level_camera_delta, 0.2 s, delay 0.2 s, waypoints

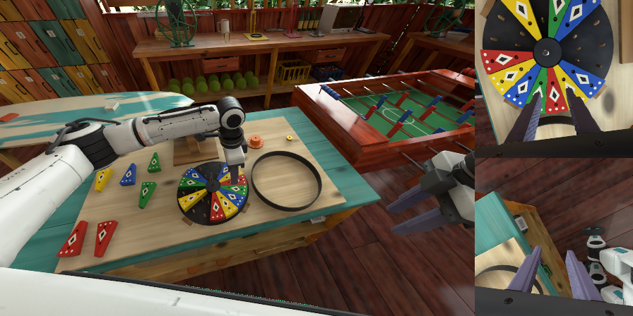R 378 375 138, 0 100 0, -38 0 -93, 45. L -17 473 332, 0 100 0, -23 0 97, 45. Base. Head 7 49. Camera 558, 0 75 66, 100 0 0

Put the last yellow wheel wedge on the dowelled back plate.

R501500500500500500500 L483460501499500500500 B500500500
